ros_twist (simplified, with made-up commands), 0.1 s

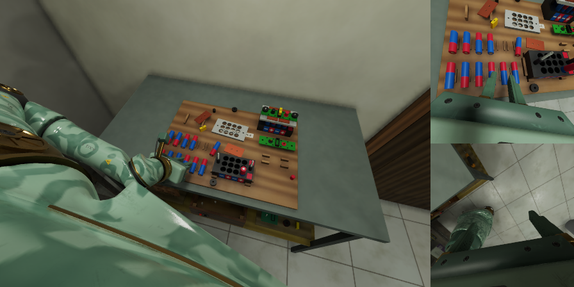R 355 -434 145, 0 0 -100, 0 -100 0, 110. L 314 285 74, 66 0 -75, 5 -100 4, 25. Base. Head 32 55. Camera 118 39 608, 49 31 -82, 54 -84 0

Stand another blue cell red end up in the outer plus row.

right_twist: {linear: {x: 0.000, y: 0.000, z: 0.000}, angular: {x: 0.00, y: 0.00, z: 0.00}}
right_gripper: {position: 0.110}
left_twist: {linear: {x: -0.093, y: 0.222, z: -0.036}, angular: {x: 0.03, y: 0.38, z: 0.69}}
left_gripper: {position: 0.025}
cmd_vel: {linear: {x: 0.000, y: 0.000}, angular: {z: 0.00}}
head: {pan: 0.00, tilt: 0.00}
